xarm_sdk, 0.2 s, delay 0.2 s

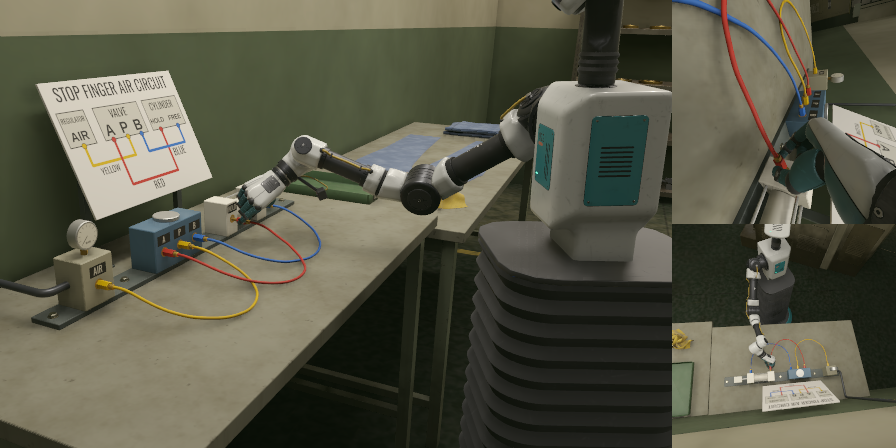R 685 -403 59, 60 -29 -75, 41 91 -2, 5, tips 15 33 124, 16 60 125, 6 45 63, -10 43 56, -22 41 51. Base. Camera 469 1118 557, -1 -95 -31, -100 0 3
arm.set_servo_cartesian([685.2, -402.6, 59.2, -178.3, 41.8, 157.1])
arm.set_gripper_position(44)
arm.move_thumb(15.2, 32.6, 124.0)
arm.move_index(15.8, 59.9, 125.2)
arm.move_middle(6.5, 45.1, 62.7)
arm.move_ring(-9.8, 42.6, 55.9)
arm.move_little(-22.0, 41.4, 51.0)
base.move(0.0, 0.0, 0.0)

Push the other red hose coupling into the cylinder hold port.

arm.set_servo_cartesian([691.7, -405.5, 59.9, -178.2, 41.7, 157.1])
arm.set_gripper_position(0)
arm.move_thumb(14.9, 40.6, 121.9)
arm.move_index(16.7, 53.0, 123.1)
arm.move_middle(6.4, 45.2, 62.7)
arm.move_ring(-9.9, 42.3, 56.0)
arm.move_little(-21.3, 40.6, 51.9)
base.move(0.0, 0.1, 0.0)
